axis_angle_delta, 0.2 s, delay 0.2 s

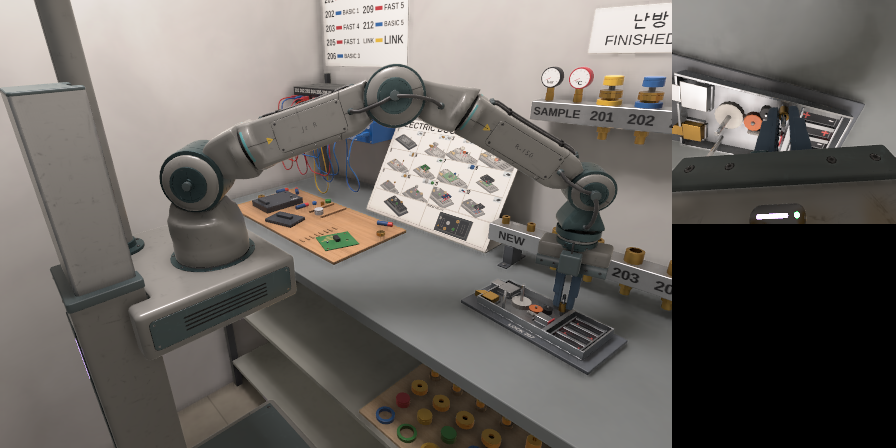R 517 -500 48, 0 0 -100, 24 -97 0, 11. Base. Camera -220 -750 511, 57 72 -40, 77 -64 -5

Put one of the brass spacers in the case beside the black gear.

position: 0.0 0.0 -0.8; gripper: 0.8
base: 0.0 0.0 0.0
